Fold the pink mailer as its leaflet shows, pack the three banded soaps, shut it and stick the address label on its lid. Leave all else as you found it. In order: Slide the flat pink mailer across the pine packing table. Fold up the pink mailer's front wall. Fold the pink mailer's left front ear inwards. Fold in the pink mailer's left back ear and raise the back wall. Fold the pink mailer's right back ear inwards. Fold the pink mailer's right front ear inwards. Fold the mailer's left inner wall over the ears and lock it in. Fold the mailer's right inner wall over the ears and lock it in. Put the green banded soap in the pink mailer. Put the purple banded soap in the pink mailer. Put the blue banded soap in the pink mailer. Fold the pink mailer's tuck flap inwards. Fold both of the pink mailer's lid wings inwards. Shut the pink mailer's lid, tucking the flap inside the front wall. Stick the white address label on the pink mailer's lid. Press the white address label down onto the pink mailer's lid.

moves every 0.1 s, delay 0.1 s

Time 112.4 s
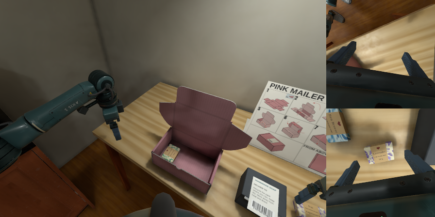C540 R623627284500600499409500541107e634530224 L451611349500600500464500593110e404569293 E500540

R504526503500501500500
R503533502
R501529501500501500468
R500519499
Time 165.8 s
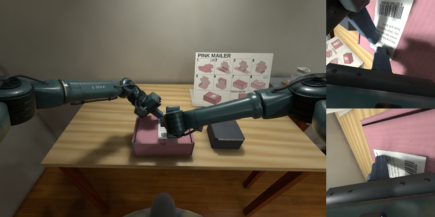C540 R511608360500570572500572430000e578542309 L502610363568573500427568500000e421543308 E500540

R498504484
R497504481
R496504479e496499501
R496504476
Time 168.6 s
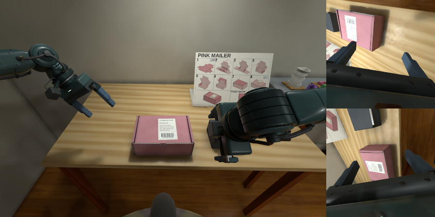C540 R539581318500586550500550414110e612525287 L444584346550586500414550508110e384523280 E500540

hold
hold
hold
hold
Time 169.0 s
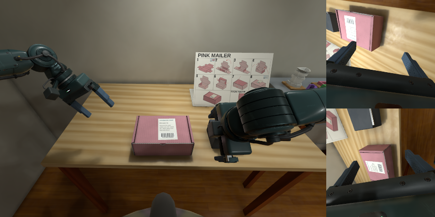C540 R539581318500586550500550414110e612525287 L443584346550586500414550508110e384523280 E500540

hold
hold
hold
hold
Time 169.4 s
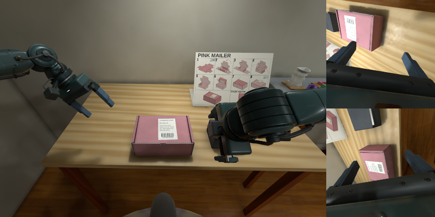C540 R539581318500586550500550414110e612525287 L443584346550586500414550508110e384523280 E500540

hold
hold
hold
hold
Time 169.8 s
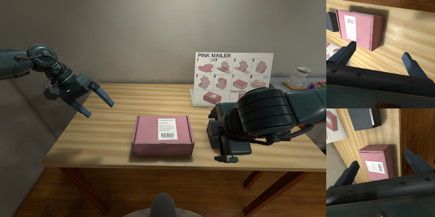C540 R539581318500586550500550414110e612525287 L443584346550586500414550508110e384523280 E500540

done
